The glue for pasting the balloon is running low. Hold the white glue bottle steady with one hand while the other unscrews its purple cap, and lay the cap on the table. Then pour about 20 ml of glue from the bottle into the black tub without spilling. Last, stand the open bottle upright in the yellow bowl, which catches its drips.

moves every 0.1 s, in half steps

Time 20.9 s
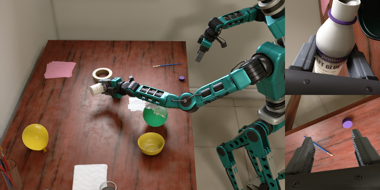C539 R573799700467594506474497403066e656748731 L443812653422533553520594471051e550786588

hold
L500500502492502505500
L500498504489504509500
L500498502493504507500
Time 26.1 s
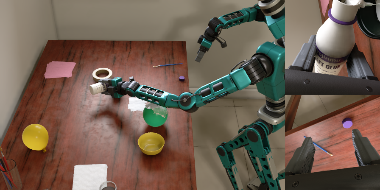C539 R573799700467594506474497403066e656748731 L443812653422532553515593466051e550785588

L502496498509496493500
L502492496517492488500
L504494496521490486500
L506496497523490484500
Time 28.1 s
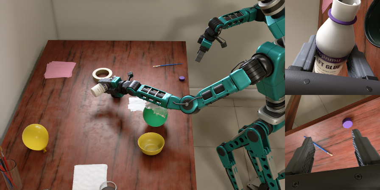C539 R573799700467594506474497403066e656748731 L444810652422533553533594491051e552789588

hold
hold
hold
hold
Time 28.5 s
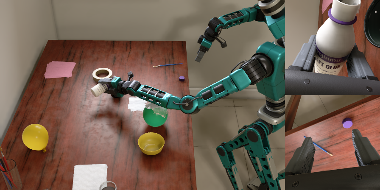C539 R573799700467594506474497403066e656748731 L444810652422533553533594491051e552789588

hold
hold
hold
hold
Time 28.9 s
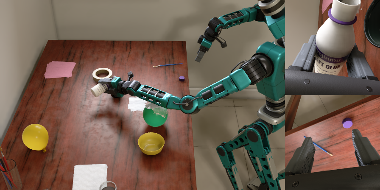C539 R573799700467594506474497403066e656748731 L444810652422533553533594491051e552789588

hold
hold
hold
hold
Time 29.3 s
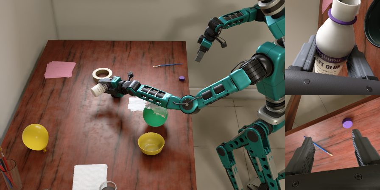C539 R573799700467594506474497403066e656748731 L444810652422533553533594491051e552789588

hold
hold
hold
L502498500508498495500
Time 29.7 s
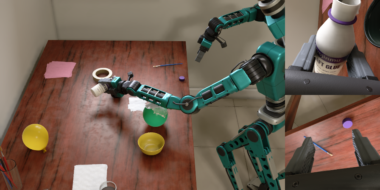C539 R573799700467594506474497403066e656748731 L444810652422533553533594491051e552789588

L504498502515494490500
L506500501521490486500
L508500501524488484500
L508498501528488483500
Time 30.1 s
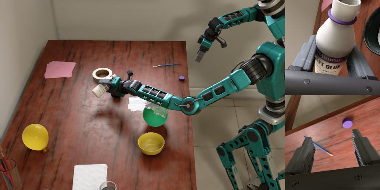C539 R573799700467594506474497403066e656748731 L446810652422533553543590507051e554791589

L508494503530488481500
L508496501528488481500
L508496501528488481500
L506494499530488481500
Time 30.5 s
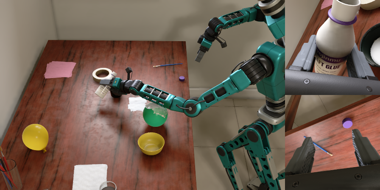C539 R573799700467594506474497403066e656748731 L448809653422533553554578531051e556795591

L506492497530488481500
L507488489528488481500
L512484481528488481500e519520504
L521476468530486481500
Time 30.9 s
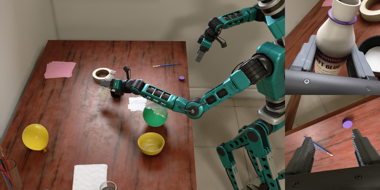C539 R573799700467594506474497403066e656748731 L449806650422532553560560552051e559798592

L528472455530486481500
L529466447528488481500
L531464445528488481500
L535464444528486481500
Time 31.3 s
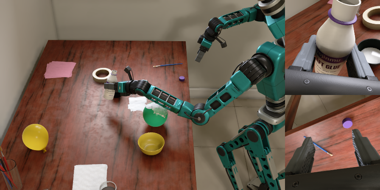C539 R573799700467594506474497403066e656748731 L456799639421532553562537569051e566804587

L536464440528486481500
L539464430530488481500e528520481
L546466421528488481500e532520477
L552472416523490486500e535520468
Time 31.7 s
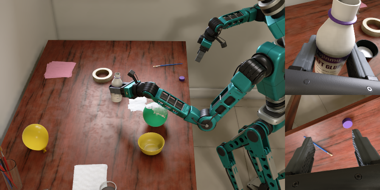C539 R573799700467594506474497403066e656748731 L465792624421533552558511581051e572808582

L552478413517492488500e536518462
L553486408511494493500e540514458
L555492408506496497500e546512453
L555500408502498500500e550512453
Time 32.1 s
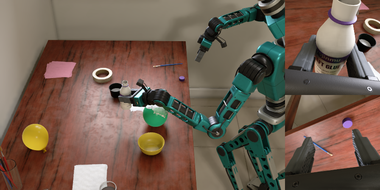C539 R573799700467594506474497403066e656748731 L477789604420532551554500584051e582812573

L553506408e550510457
L553512408500500500500e552508461
L555516408e555506464
L553522410500498500500
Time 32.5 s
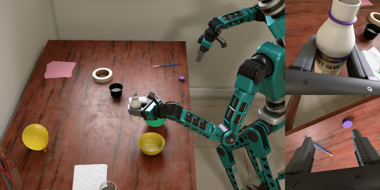C539 R573799700467594506474497403066e656748731 L489791583420533550553500585051e594814565

L552526413
L546528421
L539526432
L529520449
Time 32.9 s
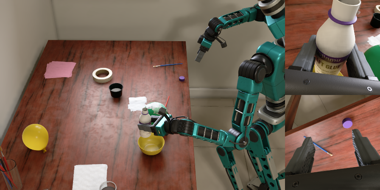C539 R573799700467594506474497403066e656748731 L499797566419532550552500585051e604814559

L523514464498498500500e518502498
L512508481
hold
hold
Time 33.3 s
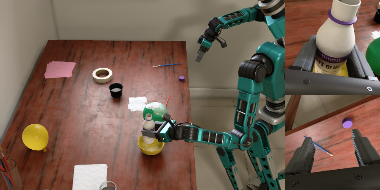C539 R573799700467594506474497403066e656748731 L502799561419533549551500586051e607815559

hold
L500498500
hold
hold
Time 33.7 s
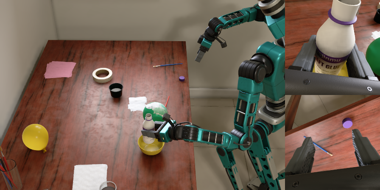C539 R573799700467594506474497403066e656748731 L502799561419533549552500586051e607815559

hold
hold
L502518504502500502500
L505538508504500504500
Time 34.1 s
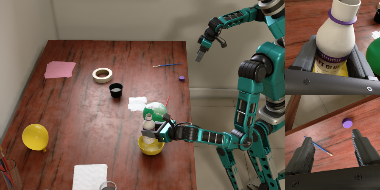C539 R573799700467594506474497403066e656748731 L502800561419532549552500586051e608815560

L505548508502500504500
L502548504
L502542502
L502532500
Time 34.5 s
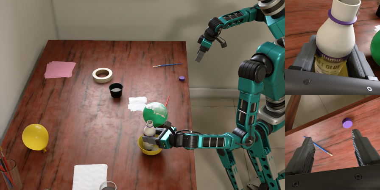C539 R573799700467594506474497403066e656748731 L503810562418530549551500586051e611817564

L500524500
L500518500
L500510500
hold
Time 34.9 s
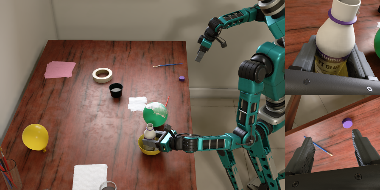C539 R573799700467594506474497403066e656748731 L503814562418530549552500586051e612818565

hold
L500502500500500500510
hold
L500502500502500500534
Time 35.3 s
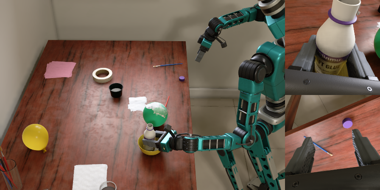C539 R573799700467594506474497403066e656748731 L503814562418530549552500586056e612818565

L500500500
L500498500500500500500
hold
L500500500
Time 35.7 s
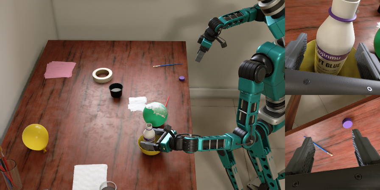C539 R573799700467594506474497403066e656748731 L503814562418530549552500586085e612818565

hold
L504498498
L517488490e508500499
L532476481e518498494
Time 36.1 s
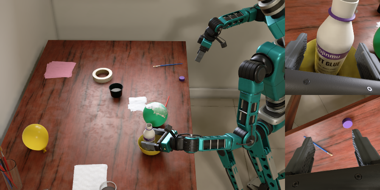C539 R573799700467594506474497403066e656748731 L504813561418530549552500586085e613818565

L549460471e528494483
L561446464e536490474
L559434464e531486469
L549424469e521482466
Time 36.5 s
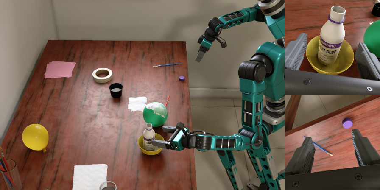C539 R573799700467594506474497403066e656749731 L516802554418530549551500586085e620816560

L538424476e509482465
L528430483
L521444488
L515460492
